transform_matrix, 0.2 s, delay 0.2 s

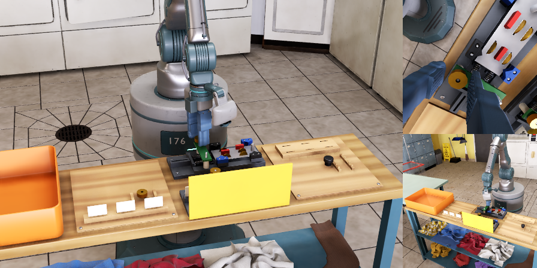R 427 39 869, 6 2 -100, 90 43 6, 38. Base. Camera 1927 -116 1725, -87 9 -48, 10 99 0
matrix: -0.431 0.900 0.062 0.427 0.902 0.430 0.020 0.039 -0.008 0.065 -0.998 0.869; gripper: 0.038
base: 0.000 0.000 0.000

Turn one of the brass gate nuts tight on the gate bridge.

matrix: -0.977 0.212 0.018 0.415 0.213 0.975 0.065 0.049 -0.004 0.067 -0.998 0.869
